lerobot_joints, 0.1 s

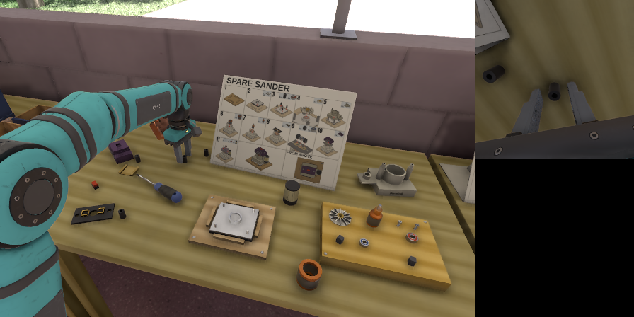R joints -13 13 94 0 73 -72, 762 159 866, 0 -1 -100, -100 9 0, 36. Camera 138 -316 1434, 73 32 -60, 41 -91 1
{"j1.pos": -12.9, "j2.pos": 13.0, "j3.pos": 93.8, "j4.pos": -0.4, "j5.pos": 73.2, "j6.pos": -71.8, "grip.pos": 33}

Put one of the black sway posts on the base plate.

{"j1.pos": -13.0, "j2.pos": 13.1, "j3.pos": 94.1, "j4.pos": -0.4, "j5.pos": 72.8, "j6.pos": -71.7, "grip.pos": 33}
